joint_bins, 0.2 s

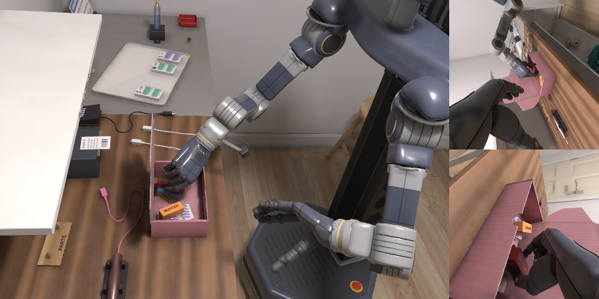R joints 2 41 -44 89 6 -70 -27, 591 10 46, 55 -32 -77, 50 87 0, 18, tips 15 23 124, 15 67 125, 7 45 63, -10 43 56, -22 42 51. L joints 62 43 -20 98 88 -104 -112, 476 332 184, 83 -15 -53, 17 99 0, 96, tips 15 12 123, 21 -106 124, 4 -106 125, -13 -107 122, -28 -104 102. Torso joints 463. Base. Camera 802 763 904, -31 -66 -68, -94 34 10

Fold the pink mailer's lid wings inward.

128 128 128 128 128 128 128 51 128 128 128 128 129 128 128 127 133 128 126 131 128 128 131 128 128 128 128 128 128 128 255 128 128 128 128 128 128 128 128 128 128 128 128 128 128 128 128 128 128 128
